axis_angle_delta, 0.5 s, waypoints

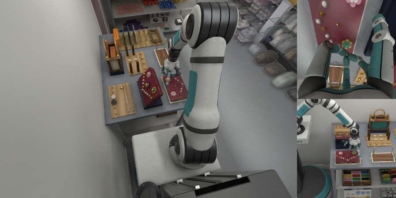R 580 -100 99, -1 0 -100, 71 70 0, 8, tips 0 -11 133, 93 -31 143, 7 10 133, -7 10 133, -97 -31 142. Base. Head -12 60. Camera 9 172 825, 49 -10 -87, -21 -98 0

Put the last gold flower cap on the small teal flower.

position: 0.0 0.1 -0.6; rotation: -0.54 -0.83 -0.13 0.3; gripper: 0.0; thumb: 0.0 0.3 -0.2; index: 0.1 0.0 -0.1; middle: -0.3 -0.3 -0.4; ring: 0.2 -0.2 -0.2; little: -0.5 -0.1 -0.4
base: 0.0 0.0 0.0
head: 0.0 -0.2
